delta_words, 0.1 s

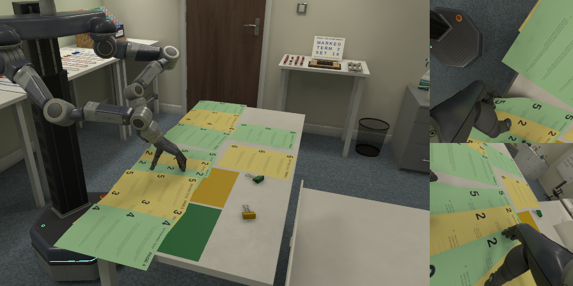R -170 708 1176, -10 99 -11, 94 13 31, 96, tips 15 -12 123, 21 105 124, 4 106 125, -12 107 122, -28 104 102. L -229 683 1368, 68 44 -59, 33 -90 -29, 24, tips 15 -20 124, 15 -74 126, 7 -44 74, -10 -41 66, -21 -39 59. Base. Camera 1490, 1 45 89, 100 -3 0

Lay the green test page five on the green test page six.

R left 1 down 2 tipleft 1t500500500i500501500m500501499r500500500l500500500 L down 3 away 1 close 5t500495500i500506500m500500501r500500499l500500500
